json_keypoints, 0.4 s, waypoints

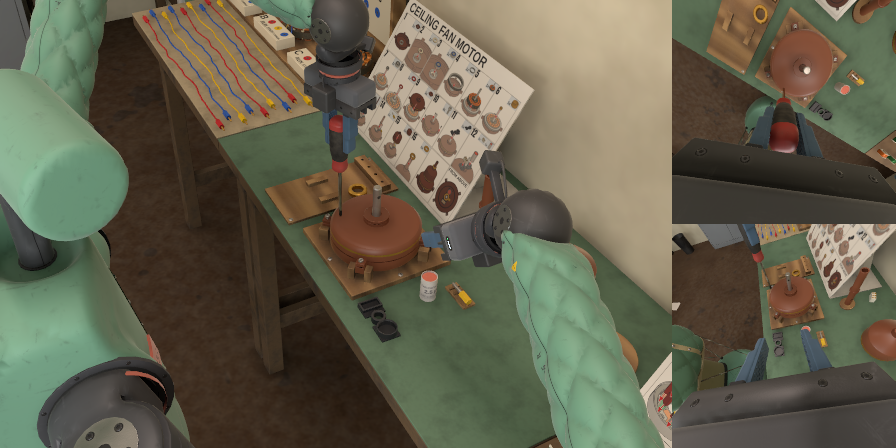R 576 -97 244, 2 77 -64, 100 -2 0, 46. L 547 167 252, 2 1 -100, 32 -95 -1, 29. Camera 59 -757 963, 35 68 -65, 89 -46 -1
{"right": {"points": [574.0, -188.7, 321.2, 542.7, -95.8, 244.4, 609.1, -97.3, 244.3]}, "left": {"points": [544.5, 166.0, 372.2, 554.4, 144.3, 252.0, 538.6, 190.6, 252.3]}}

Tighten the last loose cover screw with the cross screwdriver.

{"right": {"points": [573.2, -189.6, 321.4, 542.0, -96.8, 244.5, 608.4, -98.2, 244.5]}, "left": {"points": [544.4, 207.9, 363.1, 553.7, 207.0, 243.0, 534.9, 213.8, 243.2]}}
